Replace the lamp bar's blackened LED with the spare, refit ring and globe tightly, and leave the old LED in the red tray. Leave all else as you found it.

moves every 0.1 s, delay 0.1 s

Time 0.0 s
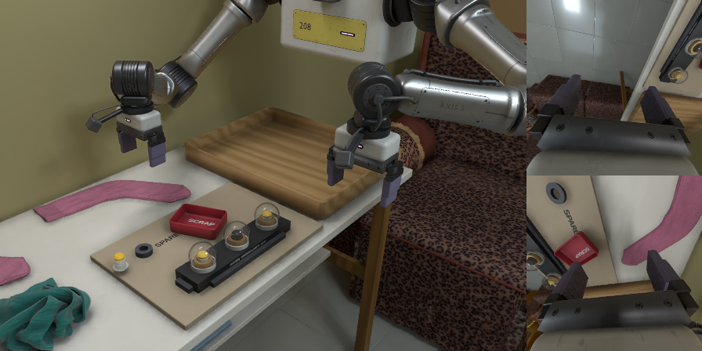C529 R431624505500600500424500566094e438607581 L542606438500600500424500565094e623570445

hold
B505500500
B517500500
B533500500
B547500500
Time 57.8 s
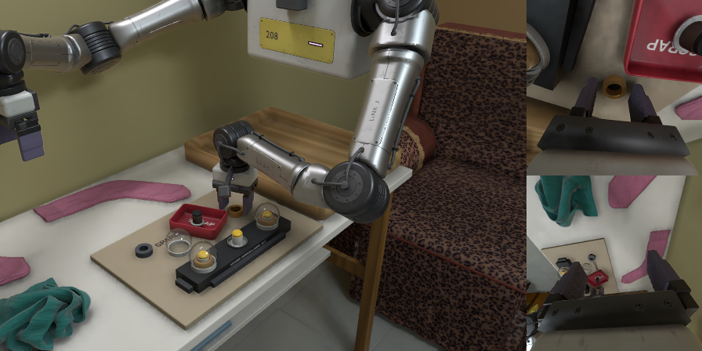C529 R385599463500600500424500565094e401572540 L483660507500600500407500536051e543614450

hold
hold
L500499500500501500479
hold
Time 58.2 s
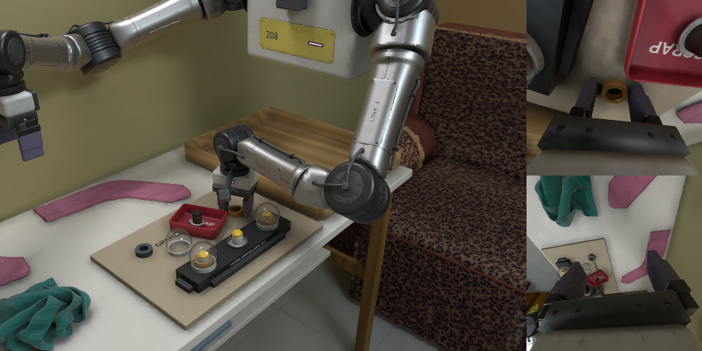C529 R385599463500600500424500565094e401572540 L483662507500600500407500536051e543614451

L500500500500500500500
hold
hold
hold
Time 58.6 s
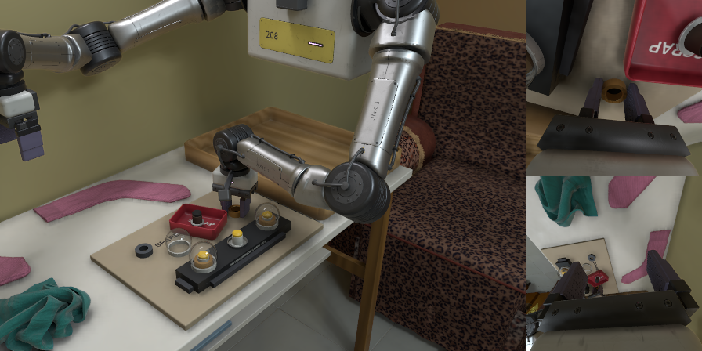C529 R385599463500600500424500565094e401572540 L483661507500600500407500536035e543614451

hold
L500500500500500500494
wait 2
L500492500
L500481500
L500468500e491491493
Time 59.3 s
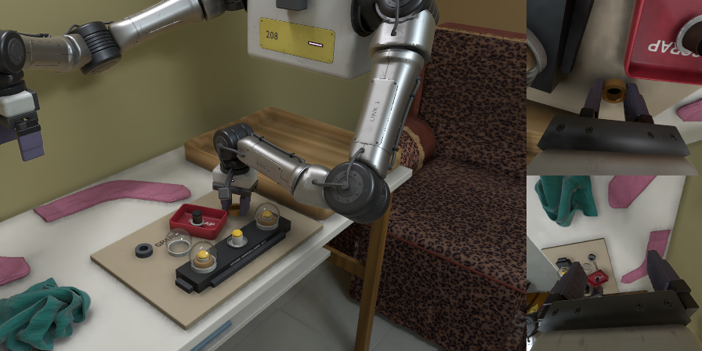C529 R385599463500600500424500565094e401572540 L483659507500600500407500536035e543614451

L500460498
L500463489500498500500
L501474478500494500500
L503488463500484499500
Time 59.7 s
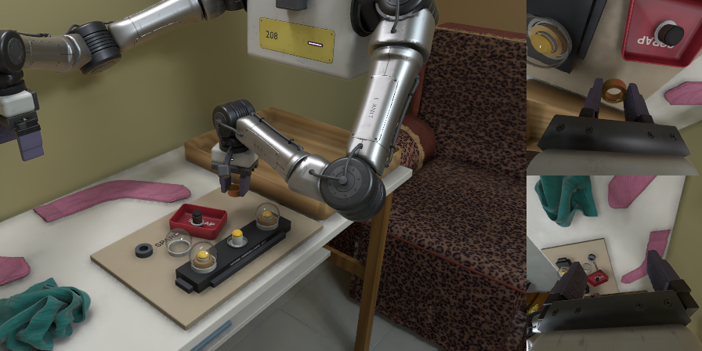C529 R385599463500600500424500565094e401572540 L483645504499600500406499534035e540610447

L503497453500474499500
L503502448500468500500e532495483
L503502449500467500500
L503501452499470500500
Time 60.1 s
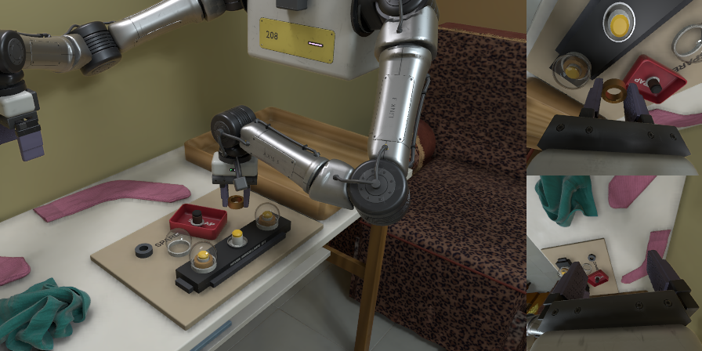C529 R385599463500600500424500565094e401572541 L485643485500600500400500497035e550608440

L503501459499475500500
L502501471500485500500
L501501482500494500500
L500500492
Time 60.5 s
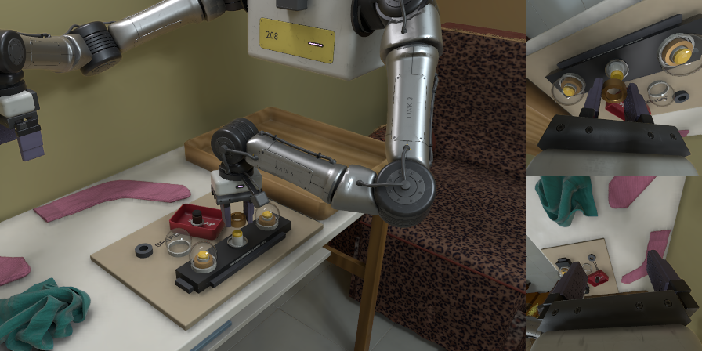C529 R385599463500600500424500565094e401572540 L486643470500600501405500468035e560607437

L500500497
hold
hold
L500506500
L500512500
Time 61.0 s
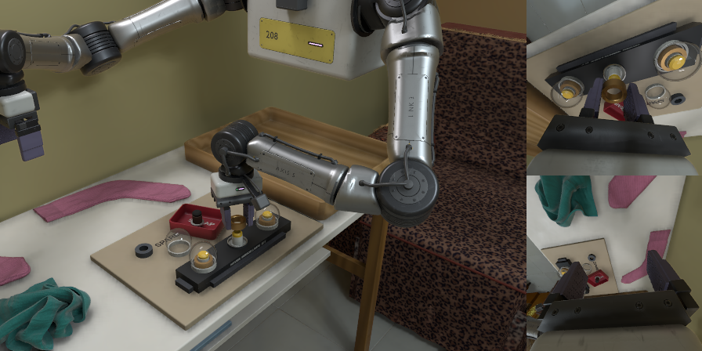C529 R385599463500600500424500565094e401572540 L486644468500600500405500468035e561606436

L500514500
L500512500
L500511500
L501511501
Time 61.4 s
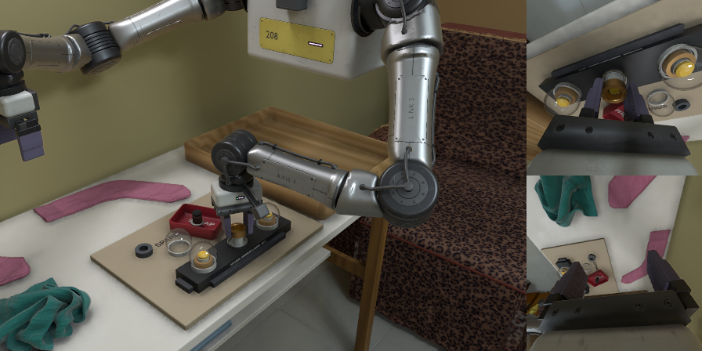C529 R385599463500600500424500565094e401572540 L486649468500600500405500468035e561607437

L501513501
L501514500e502501501
L502514501
L502513501
